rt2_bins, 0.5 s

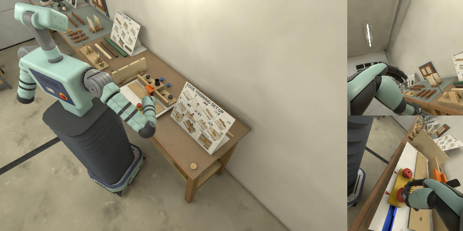R 241 -286 76, -9 -10 -99, 65 75 -13, 0, tips 28 66 79, 24 92 102, 4 33 54. L 252 618 253, 78 14 -61, -46 -54 -71, 60, tips 12 -3 104, 18 -76 105, 4 -76 105. Base. Camera -431 -867 1182, 53 29 -80, 47 -88 0

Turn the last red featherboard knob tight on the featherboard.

0 125 97 128 128 128 128 255 128 128 128 128 128 128 128 128 128 128 128 128 128 128 128 63 128 128 128 128 128 128 128 128 128 128 128 128
